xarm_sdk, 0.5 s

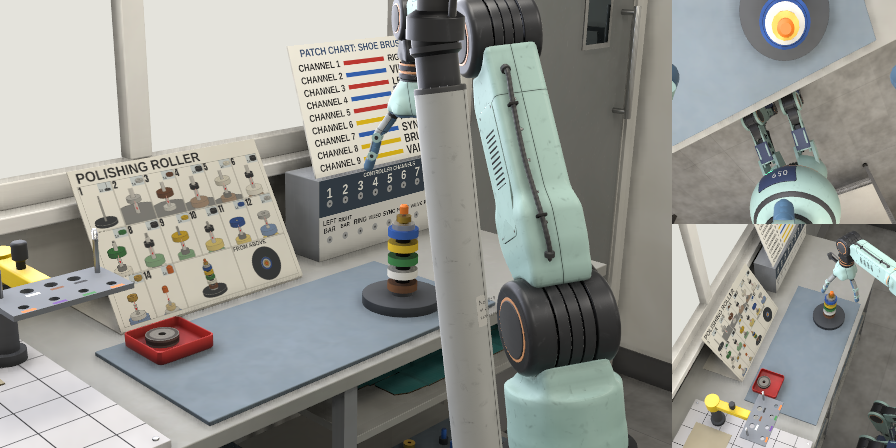R 439 -219 1084, 0 0 -100, -82 -57 1, 142, tips 0 -81 147, 70 41 147, -71 41 146. Base. Camera -673 877 1457, 74 -61 -29, -64 -77 0
arm.set_servo_cartesian([439.0, -218.5, 1083.8, 179.7, 0.0, -55.3])
arm.set_gripper_position(850)
arm.move_thumb(0.0, -80.8, 147.3)
arm.move_index(70.4, 40.7, 146.5)
arm.move_middle(-71.1, 40.9, 146.3)
base.move(0.0, 0.0, 0.0)

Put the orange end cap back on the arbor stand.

arm.set_servo_cartesian([427.8, -213.2, 1088.8, 179.4, 0.3, -55.3])
arm.move_thumb(0.0, -82.7, 146.6)
arm.move_index(70.5, 41.1, 146.8)
arm.move_middle(-71.4, 40.5, 146.6)
base.move(0.1, -0.1, 0.0)
